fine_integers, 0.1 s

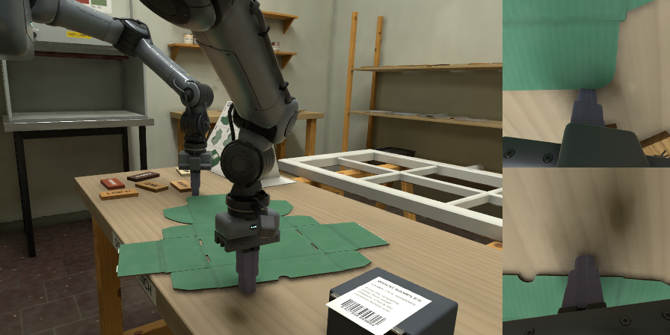R 380 -323 15, 0 -2 -100, -100 -3 0, 0. L 475 224 15, 0 2 -100, -93 37 1, 0. Camera 124 -830 339, 44 87 -22, 89 -45 2
38037,-32288,1521,22499,-21807,225,0,47531,22370,1498,-17507,25893,289,0

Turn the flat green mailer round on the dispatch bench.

34650,-29974,1621,21391,-23024,-44,0,49633,21981,1598,-16084,26965,-30,141
